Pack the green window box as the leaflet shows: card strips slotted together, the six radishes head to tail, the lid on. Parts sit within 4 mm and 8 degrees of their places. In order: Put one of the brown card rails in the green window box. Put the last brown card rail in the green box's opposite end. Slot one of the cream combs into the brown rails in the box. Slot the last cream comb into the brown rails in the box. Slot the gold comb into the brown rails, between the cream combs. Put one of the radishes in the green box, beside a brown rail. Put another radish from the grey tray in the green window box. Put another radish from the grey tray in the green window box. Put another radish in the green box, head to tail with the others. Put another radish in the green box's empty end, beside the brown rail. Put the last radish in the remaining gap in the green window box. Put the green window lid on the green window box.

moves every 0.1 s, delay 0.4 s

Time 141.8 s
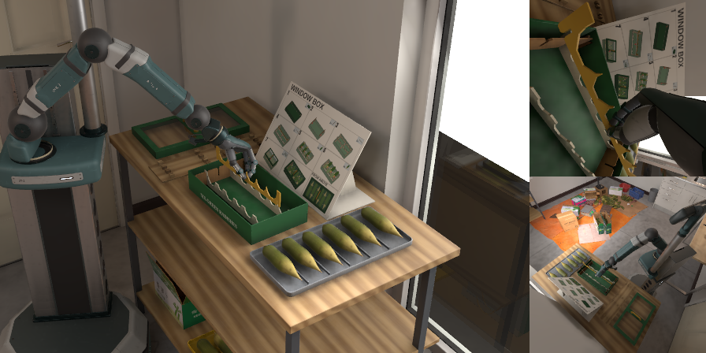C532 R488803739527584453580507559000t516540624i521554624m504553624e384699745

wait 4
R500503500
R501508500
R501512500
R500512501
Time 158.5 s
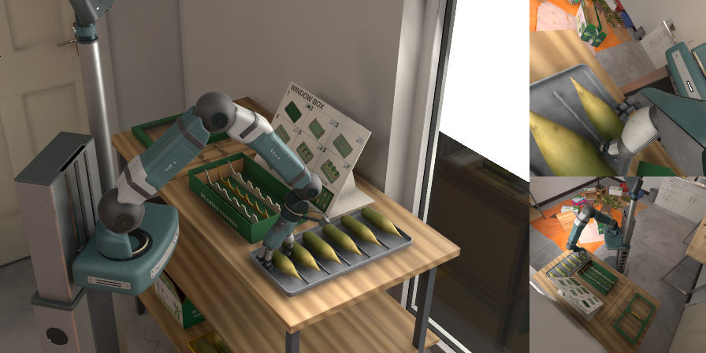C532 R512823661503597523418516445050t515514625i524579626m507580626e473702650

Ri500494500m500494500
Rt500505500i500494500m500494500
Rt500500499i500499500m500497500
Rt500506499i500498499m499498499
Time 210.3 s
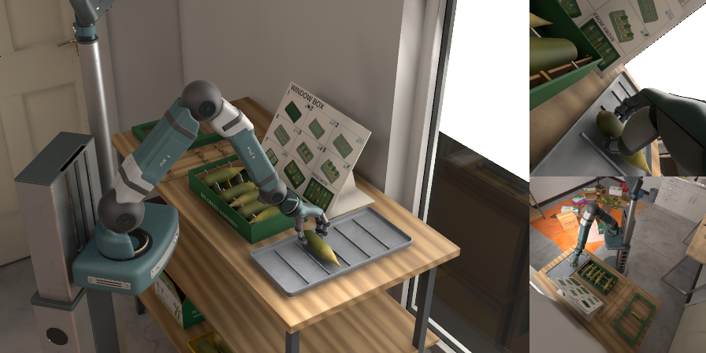C532 R537821683514599490584494554033t516522624i523569625m506570625e465695652

R471469547514518518500
R469471549513520519500
R469472550512520520500
R467476551510521520500
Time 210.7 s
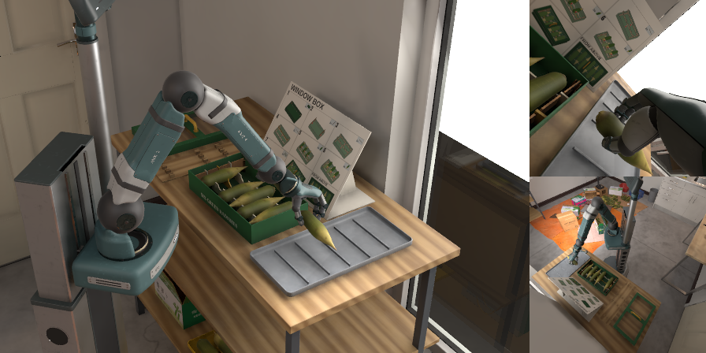C532 R533806689505600496588497548033t516521624i523569625m506570625e454688649

R466482553508522520500
R466492554506523519500t501529491
R465503555504524519500
R464510555503525518500
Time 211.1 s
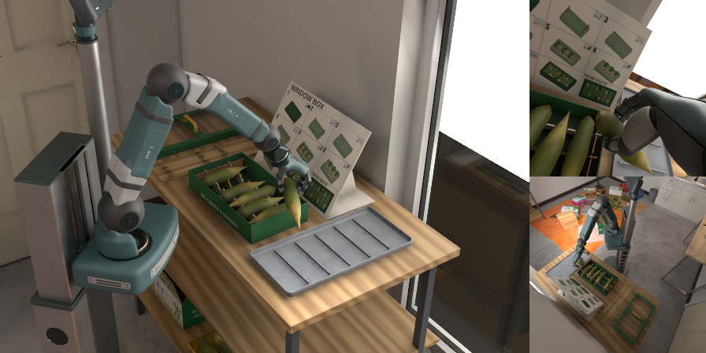C532 R522795707483597515596512526033t516521624i523569625m506570625e445684652

R463512555501525517500
R463512553499524515500
R465511551497524513500
R473509539497519510500
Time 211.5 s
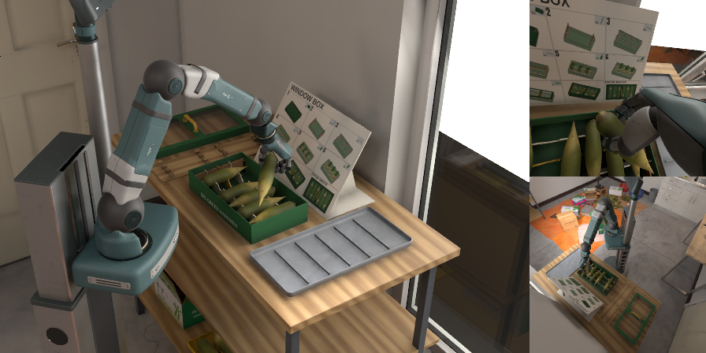C532 R505789732464586536591541494033t514522624i523569625m506570625e443686660

R485504522498511505500
R494501508
R498499502500501500500
R498500501500501500500
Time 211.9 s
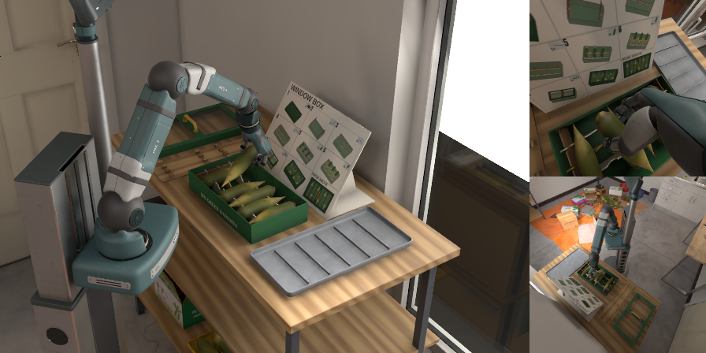C532 R490794755461578549572559463033t514522624i523569625m506570625e444693674

hold
hold
hold
R501509501500502501500
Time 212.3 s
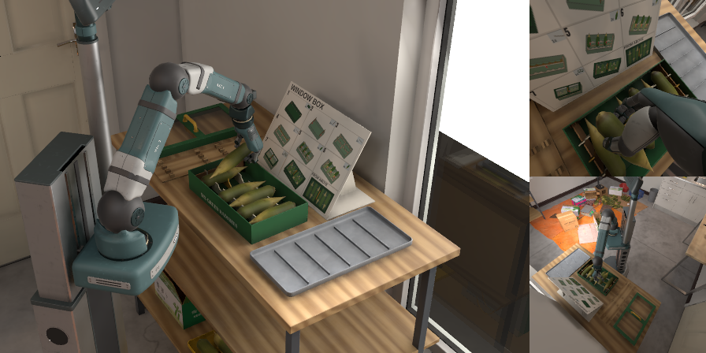C532 R486795761462577551565562455033t514522624i523569625m506570625e443696678

R501520502500504501500
R501526502500504501500
R501526501
R500522500500501500500
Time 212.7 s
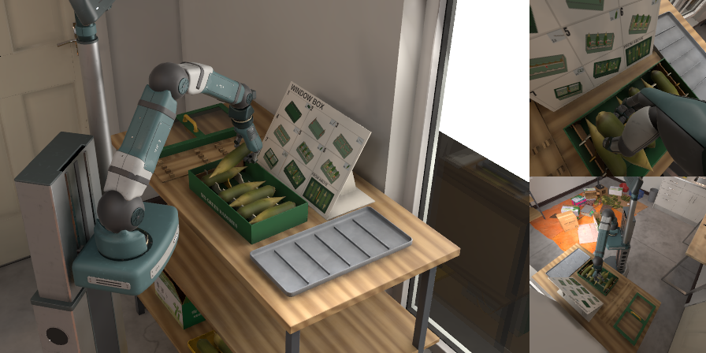C532 R486795762462577552564562455033t514522624i523569625m506570625e443696678

R500517499
R500513499
R500509499
R500505499
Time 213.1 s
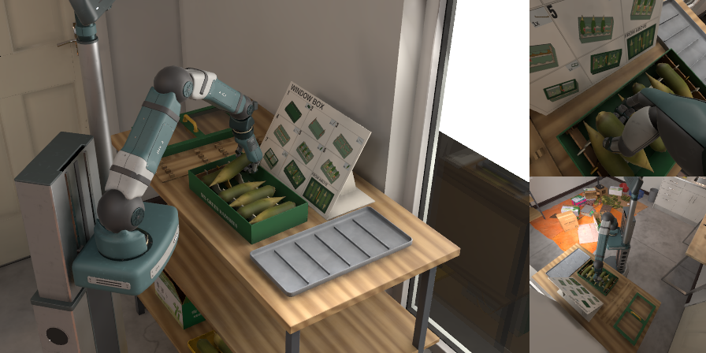C532 R487806762464577553562562452033t514522624i523569625m506570625e445700682

hold
hold
R500499500
Rt503528492m500484494
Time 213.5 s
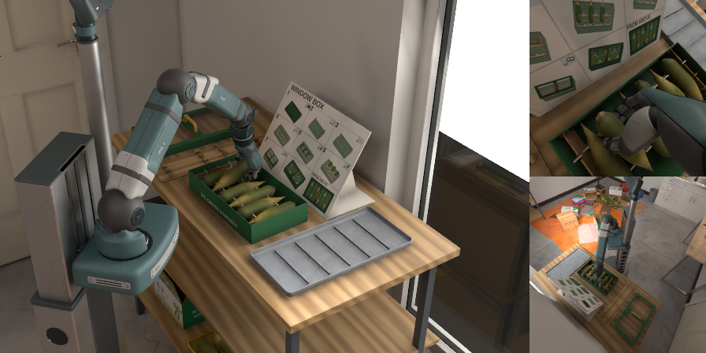C532 R486812762464577553561562452033t514522624i523569625m506570625e447703684

hold
hold
R499499500
hold
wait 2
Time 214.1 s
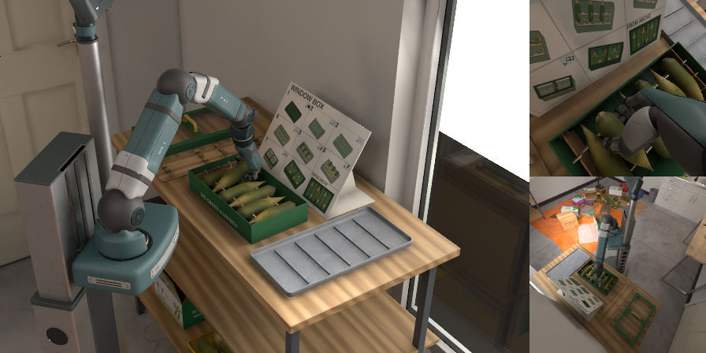C532 R487812762464577553561562452033t514522624i524568625m507570625e447703684

R500500500t502515497i499494498m499492497
Rt500499500i500499500m500499500
Rt500498500i500502500m500502500
Rt500497500i500503500m500503500
Ri500503500
hold
R501498499t501500500
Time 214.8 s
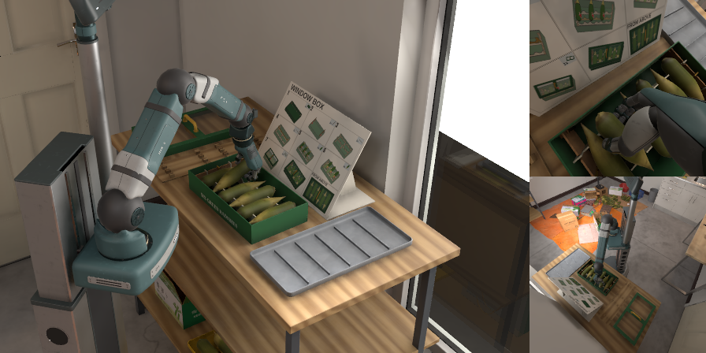C532 R486812762464577553561562452036t514520624i524569625m507571626e447703684

R502495496500501500500i500501500
R503492495
R503490495500501500500t500501500
R502484496
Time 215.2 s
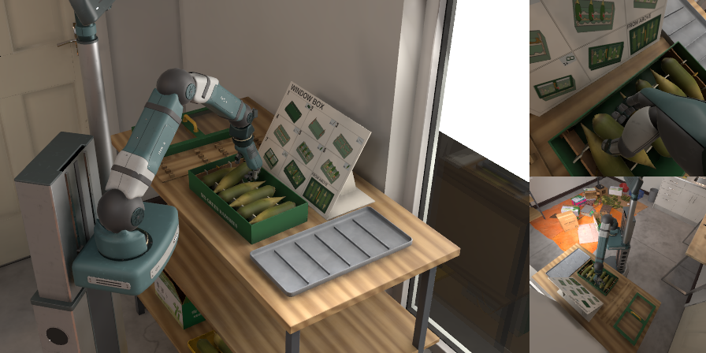C532 R486812762464577553561562452040t514518624i524572625m507574626e447703684

R501476498
R500468499t500501500
R500461500
R500465500
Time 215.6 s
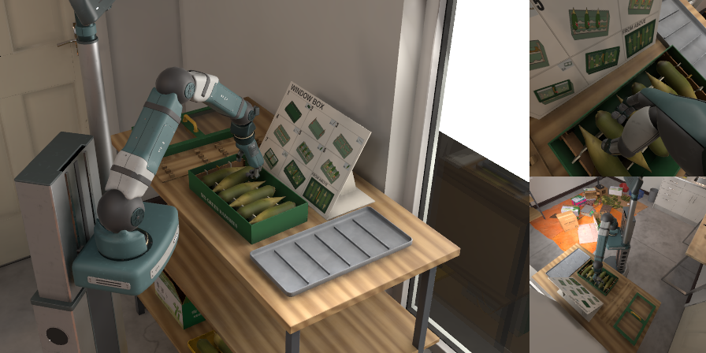C532 R488809761465577554561562451040t515518624i524573625m507574626e447701683

R500479500
R500492500
R500496500
hold
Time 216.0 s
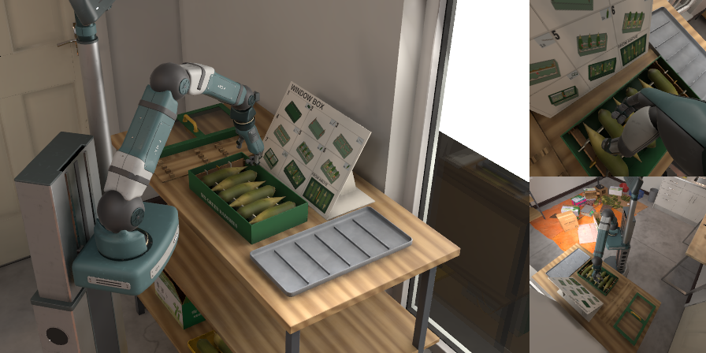C532 R488794760465577554561562451039t515519624i524573625m507574626e444696678

hold
hold
R506500485499495499500t501505500i500496500m500495500
R512500469498488498500t501507499i500497500m500496499
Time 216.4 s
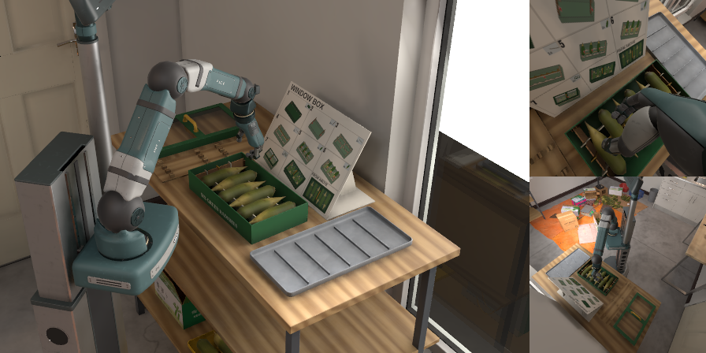C532 R488790760465577554561562451039t515519624i524573625m507574626e443694676

R517501453497483498500t500504500i500497500m500497500
R519501446496480497500t501508499i500496500m500496499
R520502443496479497500t500498500i500500501m499500500
R520502441495479498500t500499500i500501500
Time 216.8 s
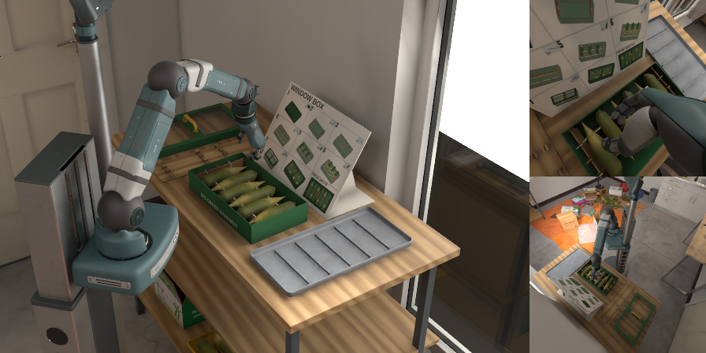C532 R489790756463577551564561453035t515522624i524571625m507571626e443694675

R521501441495480498500i500501500
R521501442496480498500
R520502442496480498500m501500500
R520502441495480499500
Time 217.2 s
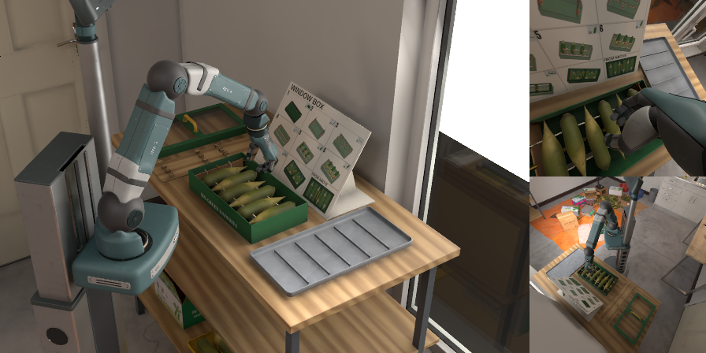C532 R497791733454582535577556471028t516526624i524569626m506569625e444689665

R521502441495480500500
R521502442496480500500
R520502442496480499500
R519501441496480500500
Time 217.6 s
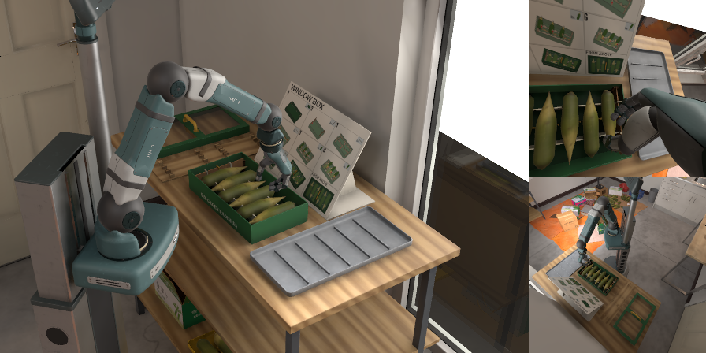C532 R505792708449585516585553491030t515525624i524569626m506570625e446686655

R519501441496480500500
R520502442497480500500
R519503442497480500500
R519502441497480501500
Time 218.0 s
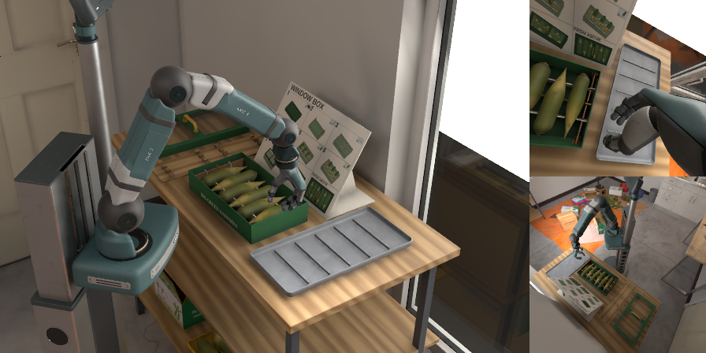C532 R514792683448585496584552513030t515525624i524569626m507570625e449685648

R519501441497479501500
R519502441497479501500
R519502441498479501500
R518502442498479501500
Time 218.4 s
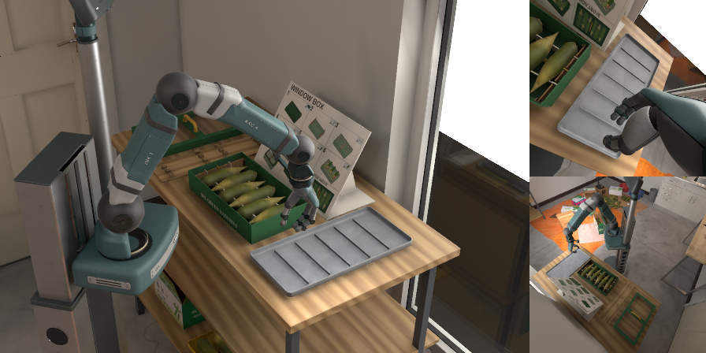C532 R522793658451584477577554534030t515525624i524569626m507570625e453686641

R518502442498478501500
R518502441498478501500
R518502441499478501500
R518502441499477501500
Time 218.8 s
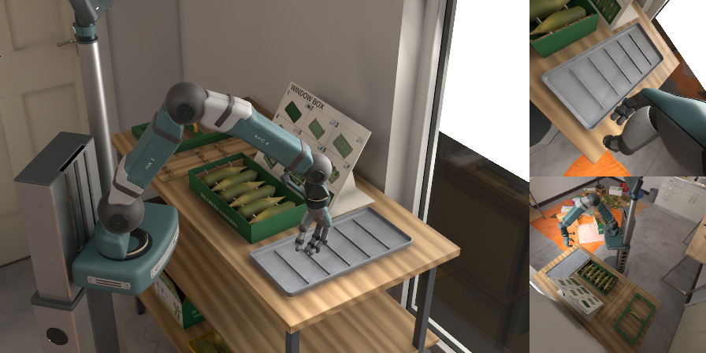C532 R529794635458583462565556551030t515525624i524569626m507570625e459688634

R518502441499477501500
R517502442499477501500
R517502441499476501500
R517502441500476501500
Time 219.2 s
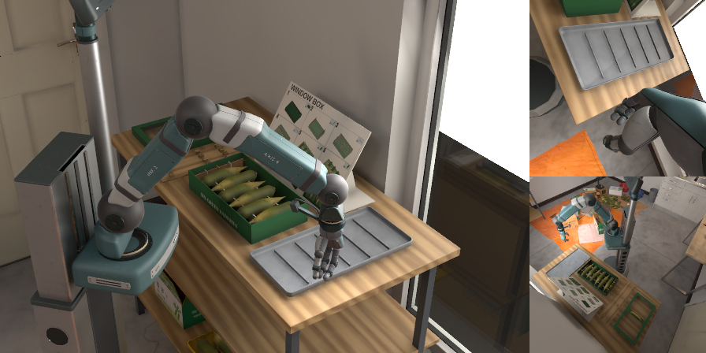C532 R538795607473581448543559569030t515525624i524569626m507570625e465693625

R517502440500476501500
R518502440500476501500
R518502440500475501500
R517502442500475501500
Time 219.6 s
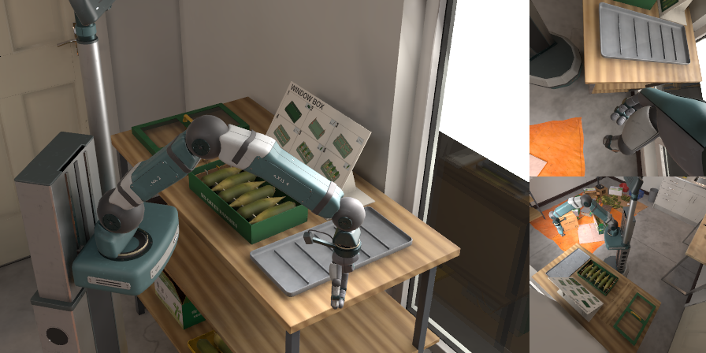C532 R545795585488580441520560577030t515525624i524569626m507570625e471700615

R514501450500479500500
R511501460500483500500
R507500477500490500500
hold
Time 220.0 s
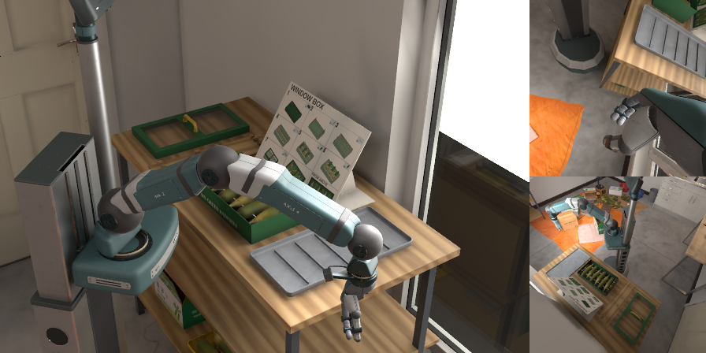C532 R554796556510580441486560579030t515525624i524569626m507570625e478712603

hold
hold
hold
hold
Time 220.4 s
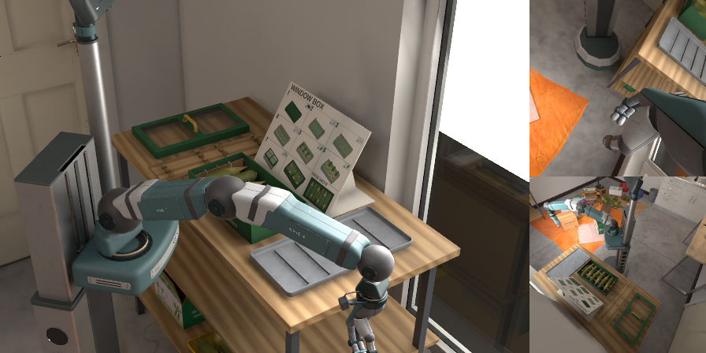C532 R559797542521581444470559575030t515525624i524569626m507570625e482726594

B499500502
B496500508
B492500518
B488500529
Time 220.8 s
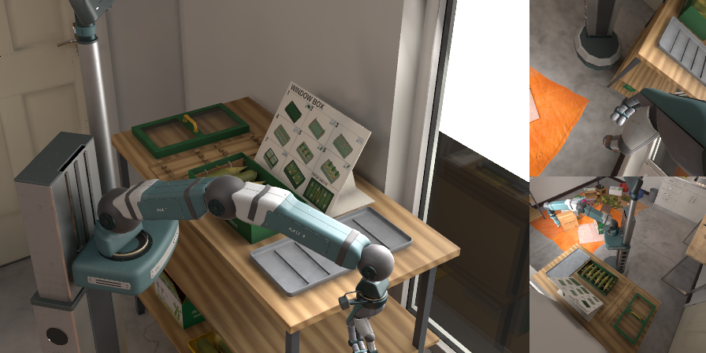C532 R559797542521580444470560575030t515525624i524569626m507570625e482726594

R500499502 B485499538
B481499547
R501500501 B477499554
B474499560
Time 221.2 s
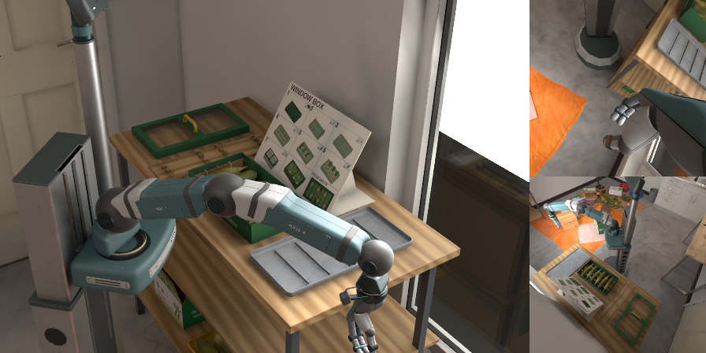C532 R560797548523580445468560574030t515525624i524569626m507570625e482726596

R499499501500499500500 B472498567
B470498573
R500500501 B468498577
B466497579
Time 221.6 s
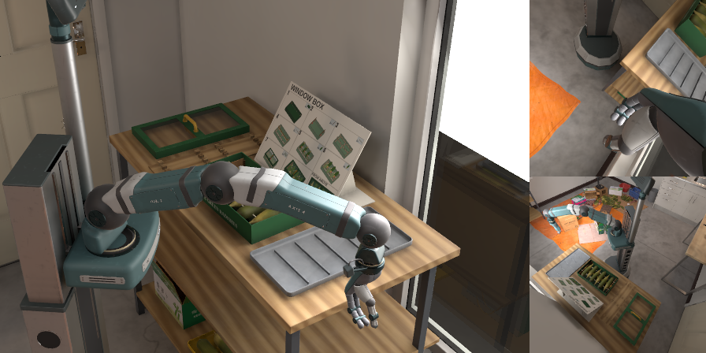C532 R562797574531580449458560568030t515525624i524569626m507570625e479726609

B465497582
B465497582
B465497581
R500500500 B466497581
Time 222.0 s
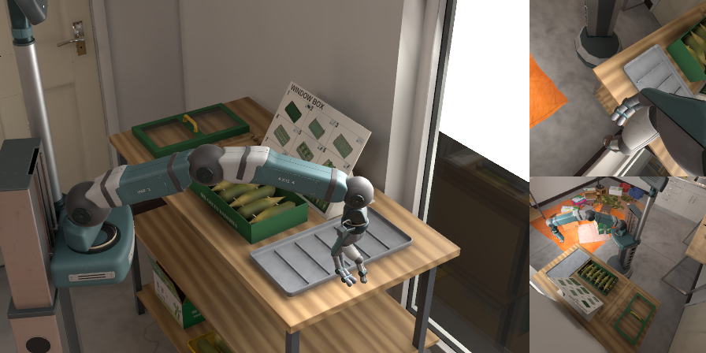C532 R559797613541580457443560557030t515525624i524569626m507570625e470726628

B467497578
B468497575
B470498569
B473498563
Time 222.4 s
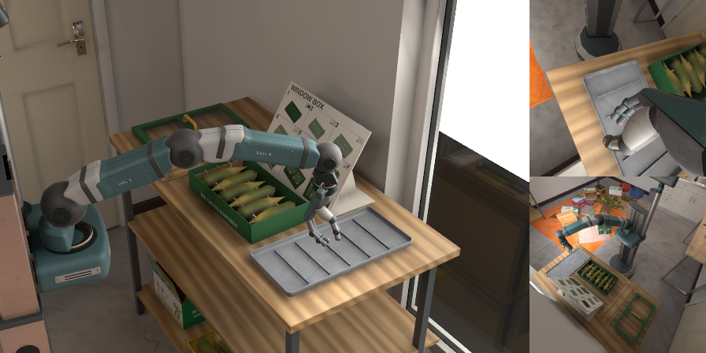C532 R545797654550580469431560541030t515525624i524569626m507570625e455726647

R501500499 B476498557
R501500499 B479498551
B482499542
B486499533
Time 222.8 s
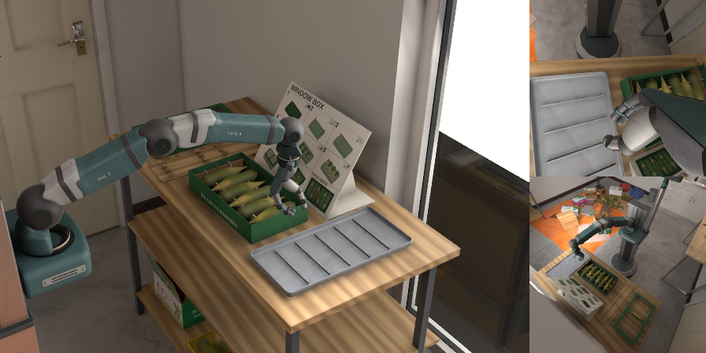C532 R526797684556580479424560527030t515525624i524569626m507570625e437726661

R501501499 B490499525
B494499516
R501500499500501500500 B498499508
B505499509
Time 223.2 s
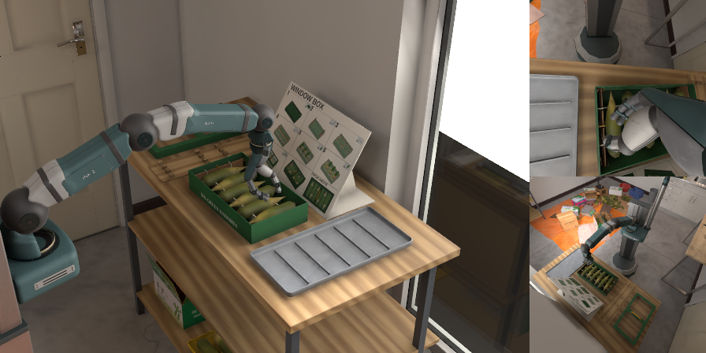C532 R506796705558580488421560515030t515525624i524569626m507570625e423726668

B513499520
R501501502 B522500535
R500501503 B530501549
R499501502500499500500 B537501560
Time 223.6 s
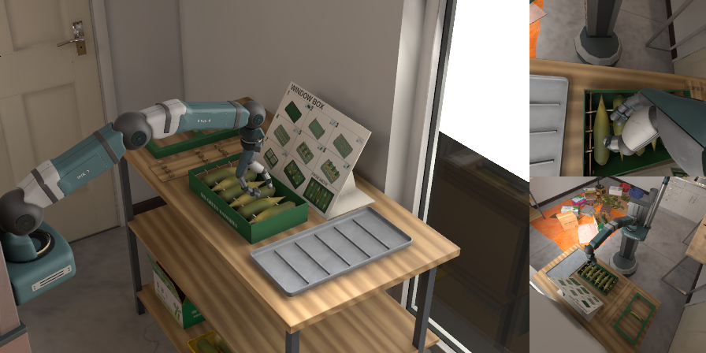C532 R502797709559580490421560512030t515525624i524569626m507570625e419726669

B543502568
R500500501 B548503577
B551504582
R499500502 B554505584
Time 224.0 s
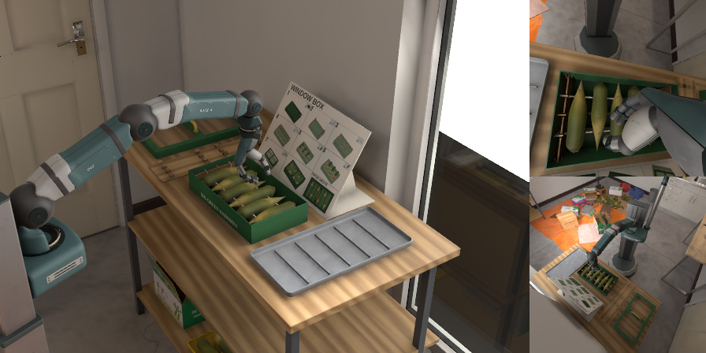C532 R499797732560580496420560505030t515525624i524569626m507570625e421726681

B555505585
B554505582
B552505577
B549504572
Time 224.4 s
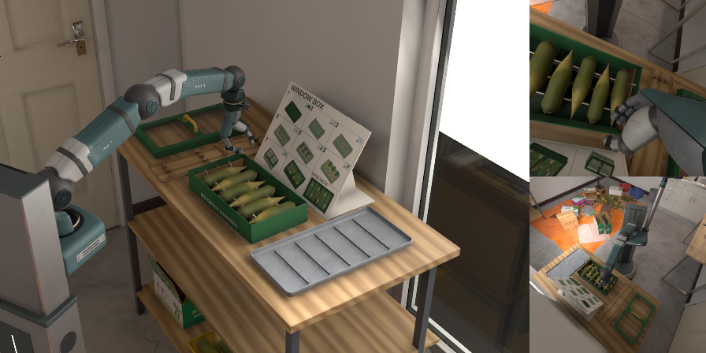C532 R488797772559580507420560489030t515525624i524569626m507570625e419726711

B544504563
B538503554
R500499498 B530503543
R501499498 B522502531
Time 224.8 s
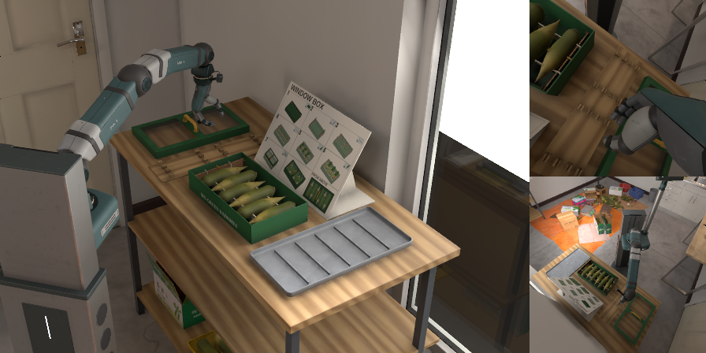C532 R461797820556580521425560471030t515525624i524569626m507570625e409726744

R502499498 B514502518
hold
R502500499
hold
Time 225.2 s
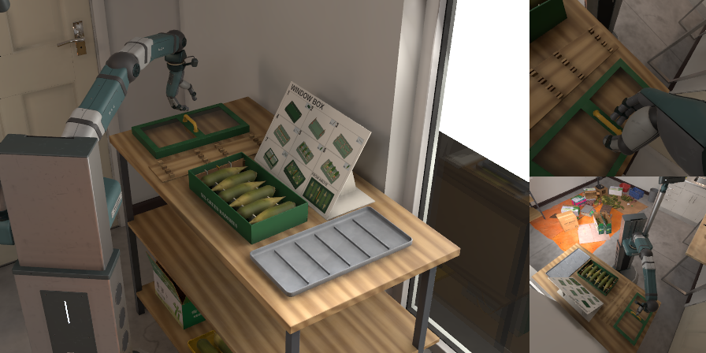C532 R436797850552580530431560459030t515525624i524569626m507570625e397726766

hold
hold
R500500500500501500500
hold
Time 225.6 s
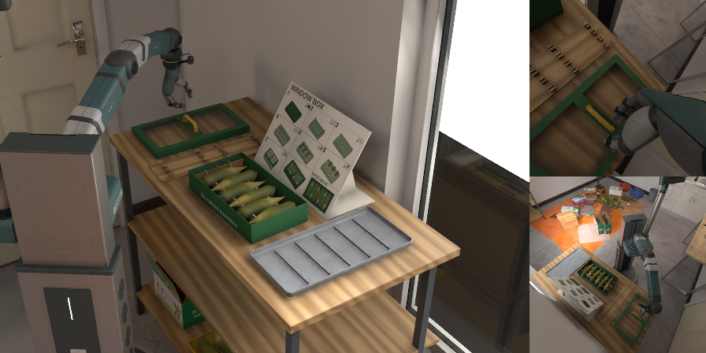C532 R432797855551580531432560457030t515525624i524569626m507570625e395726771

hold
R501502500 B500500500
R504513497500501500500
R507524495501502500500
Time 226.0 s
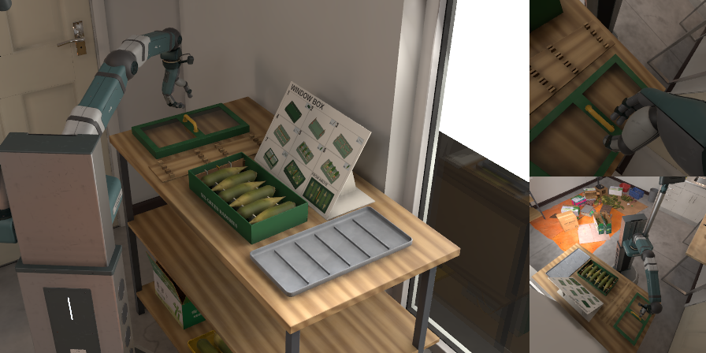C532 R432797855551580531432560457030t515525624i524569626m507570625e395726771

R507522496
R504512498
R501505499
R500502499
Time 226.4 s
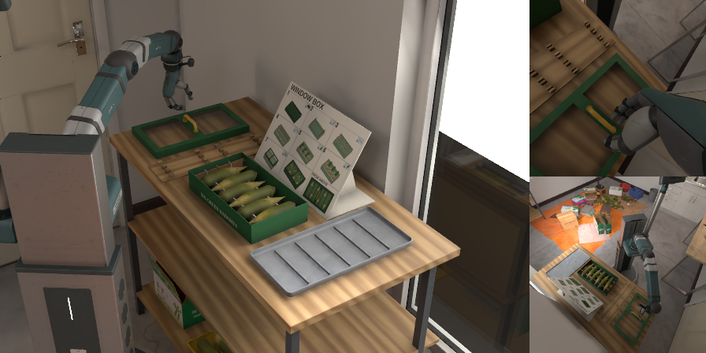C532 R433800854551580531432560458030t515525624i524569626m507570625e396726771

R501501499
hold
R500500500
hold
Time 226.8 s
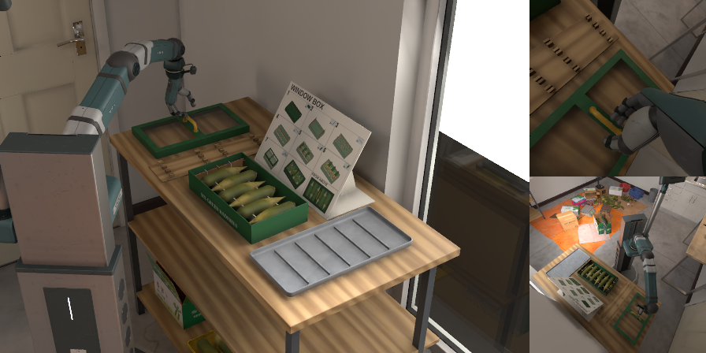C532 R434805854552580531431560459030t515525624i524569626m507570625e397727771

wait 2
R500509500
R500517501
R500519501
R500515500
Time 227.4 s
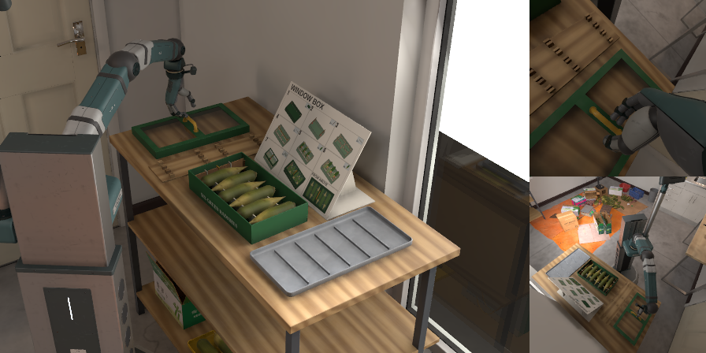C532 R434805854552580531431560459030t515525624i524569626m507570625e397727770

R500513499
R500511500
R500506500
hold
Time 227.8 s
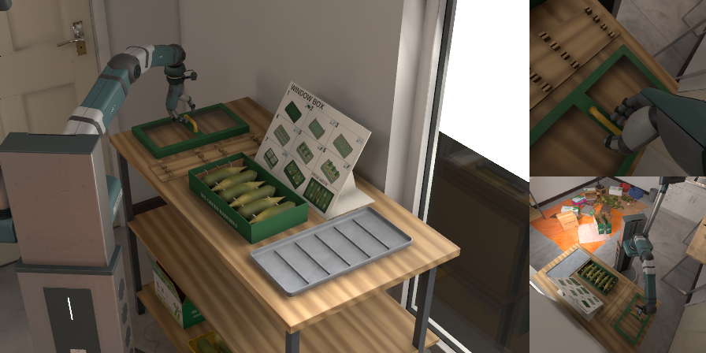C532 R434811854552580531431560459030t515525624i524569626m507570625e397729771

R500500500
hold
Rt500504500i500494500m500495500
hold
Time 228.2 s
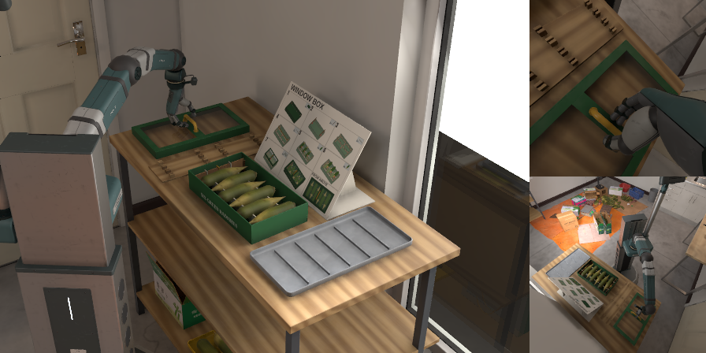C532 R434815854552580531431560459030t515525624i524569626m507570625e397731772

Ri500494499m500495500
Rt500503500i500494499m500495500
Rt500503500i500495500m500495500
Rm500495500
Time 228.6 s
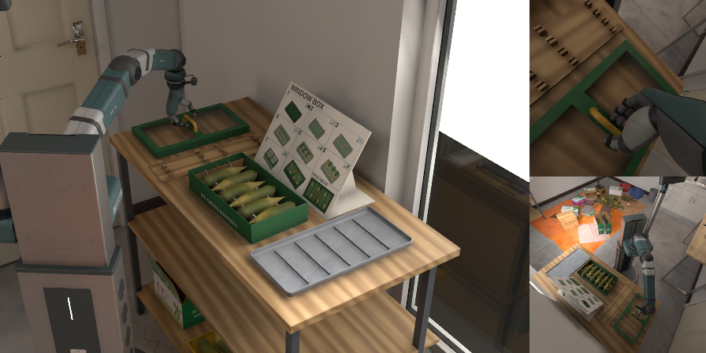C532 R434816854552580531431560459025t515526624i524566626m507567625e397731772

Rt500503500i500496500m500495500
Rt500503500i500495500m500495500
Rt499503500i500495500m500495500
Rt499499500i499500500m500497500
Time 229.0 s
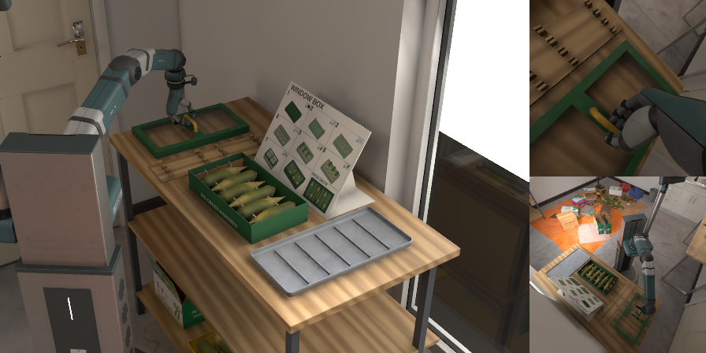C532 R434816854552580531431560459016t516530624i524560625m507562625e397731772

Rt500504499i499499499m499499499
Rt501509497i499497498m499497497
R500498500t501513496i499494498m499496497
R500494500t501511497m500495498
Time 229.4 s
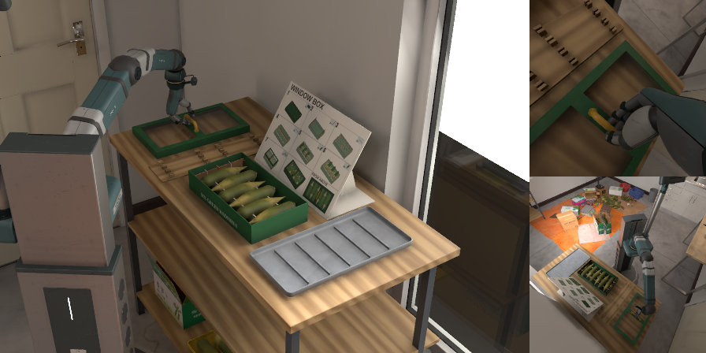C532 R434816854552580531431560459010t515532624i524556626m507556626e397731772

R500488500
R500481500
R500475499
R500465497500501500500
R502457493500502500500
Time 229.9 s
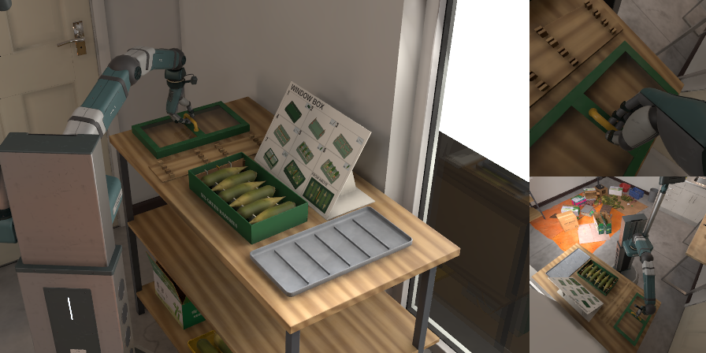C532 R434814854552580531431560459008t515534624i523556625m506557625e397731772

R507459481500505500500
R512467468500509500500
R516477458500512500500
R517484453500513500500
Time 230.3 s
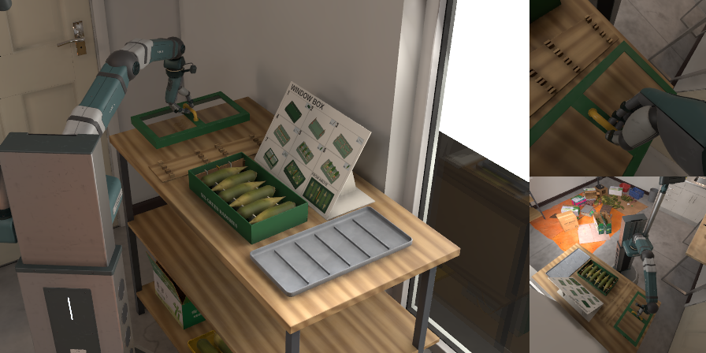C532 R435802853552580531431560460008t515534624i523556625m507556625e397726770

R517487452499514500500
R518487452499515500500
R518488452499515500500
R518488452499515500500
